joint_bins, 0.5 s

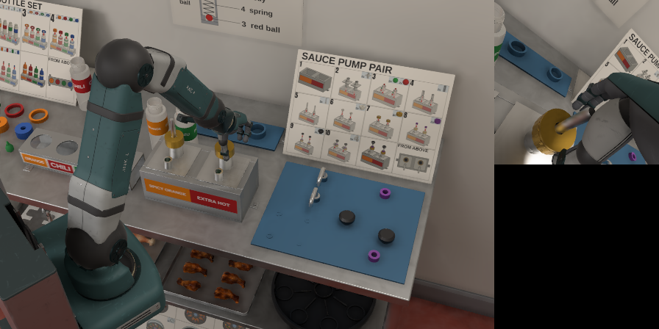R joints -22 22 124 -3 0, 524 199 168, -1 0 -100, 93 37 -1, 64, tips 12 7 124, 21 85 125, 4 85 125. Torso joints 673. Base. Camera -166 -826 1350, 41 57 -71, 80 -61 -3

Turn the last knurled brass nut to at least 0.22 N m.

113 117 148 119 128 161 129 129 128 128 128 128 128 128 128 128 128 128 128
